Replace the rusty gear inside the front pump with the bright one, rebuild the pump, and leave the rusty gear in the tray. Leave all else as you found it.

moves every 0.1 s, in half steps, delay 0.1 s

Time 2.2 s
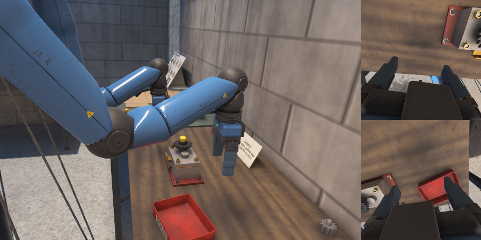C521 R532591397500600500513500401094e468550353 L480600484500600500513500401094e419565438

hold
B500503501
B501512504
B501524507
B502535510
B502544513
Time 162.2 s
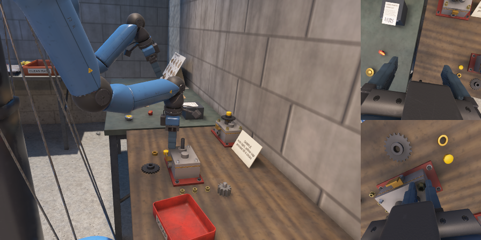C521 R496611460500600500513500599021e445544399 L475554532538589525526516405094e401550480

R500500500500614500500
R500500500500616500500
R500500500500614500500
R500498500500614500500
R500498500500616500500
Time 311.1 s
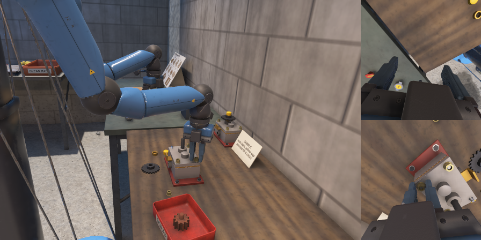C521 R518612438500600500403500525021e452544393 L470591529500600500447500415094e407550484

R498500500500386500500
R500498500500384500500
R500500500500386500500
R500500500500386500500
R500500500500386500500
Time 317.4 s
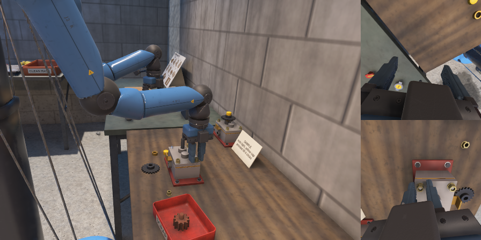C521 R517612437500600500408500460024e452544393 L470591529500600500447500415094e407550484

R484468482500452500500
R460478458500418500500
R443494437500396500500
R433510425500390500500
R432528423500390500500
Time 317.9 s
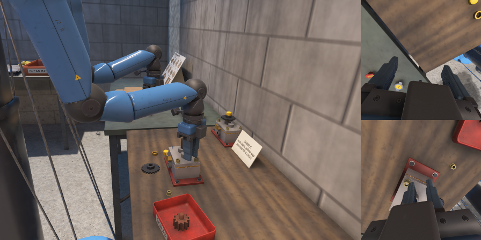C521 R510606429501600500446501416024e442547386 L470591529500600500447500415094e407550484

R435544427498390500500
R451550446498416500500
R472548469498460501500
R489534487
R497514497500500500500
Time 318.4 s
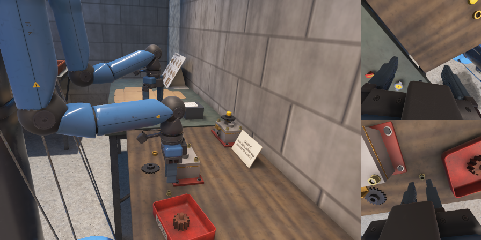C521 R496617413500600500523500403024e426550375 L470591529500600500447500415094e407550484

hold
R500500500500500500500
hold
R500508500
R500526498
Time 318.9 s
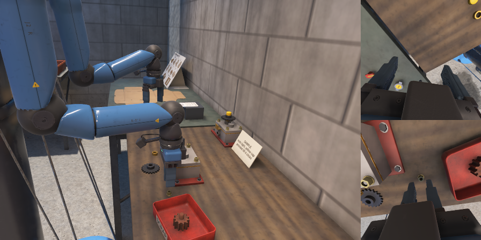C521 R495619413500600500523500403024e425550375 L470591529500600500447500415094e407550484

R500538498
R500538500
R500532500
R500522500
R500512500
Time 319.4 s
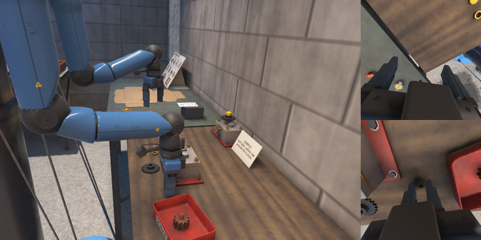C521 R495628412500600500523500403024e427550376 L470591529500600500447500415094e407550484

hold
hold
R500498500500500500476
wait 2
R500500500
hold
